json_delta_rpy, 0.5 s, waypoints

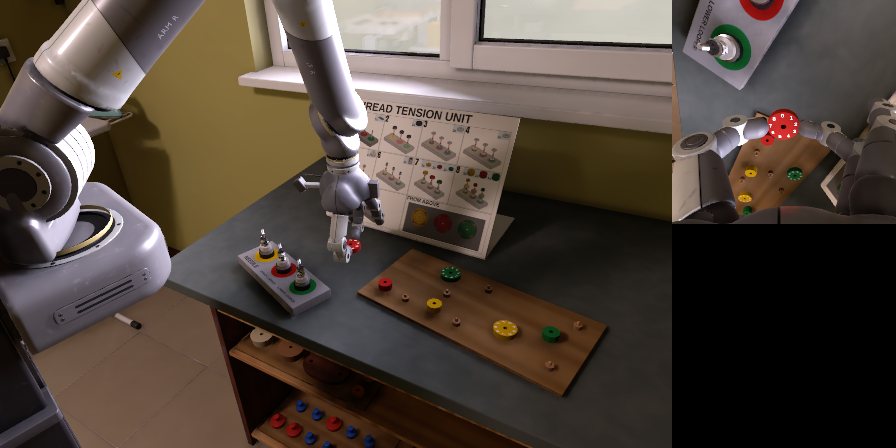R 526 -36 840, 1 0 -100, 88 48 1, 36, tips 0 -31 158, 30 111 168, 0 28 160, -30 110 168. Camera -31 -678 1406, 54 66 -51, 74 -67 -9

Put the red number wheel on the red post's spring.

{"arm": {"position": {"x": -86.8, "y": 98.5, "z": 21.3}, "rotation": {"roll": 0.1, "pitch": 0.5, "yaw": -29.9}, "grip": 0.14, "thumb": {"thumb_x": 0.0, "thumb_y": 1.1, "thumb_z": -0.8}, "index": {"index_x": 0.0, "index_y": 0.4, "index_z": -0.6}, "middle": {"middle_x": 0.0, "middle_y": -2.0, "middle_z": -1.5}, "ring": {"ring_x": 0.0, "ring_y": 0.8, "ring_z": -0.8}}}
